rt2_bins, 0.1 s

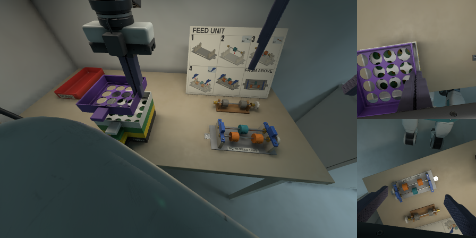R 403 -28 305, 0 0 -100, 0 100 0, 128. L 318 301 182, -1 0 -100, 46 -89 -1, 2. Camera 135 41 408, 54 34 -77, 54 -84 0

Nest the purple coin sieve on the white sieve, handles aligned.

0 128 128 128 128 128 128 0 128 128 128 128 128 128 255
